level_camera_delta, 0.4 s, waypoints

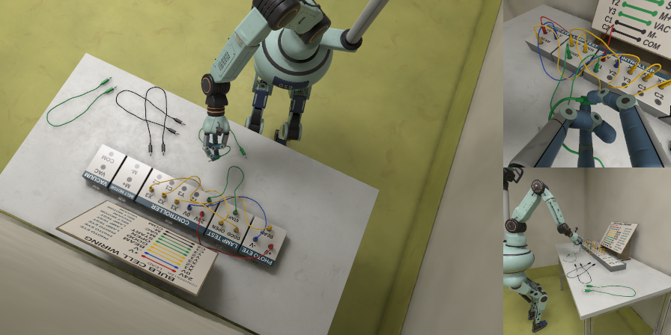R 32 1383 475, 5 61 -79, -91 35 21, 17, tips 0 28 100, 11 2 142, -11 3 142. Base. Camera 1531, 11 95 30, 99 -11 0

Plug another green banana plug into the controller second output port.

R490496493496526476485t500500501i487499493m513498493
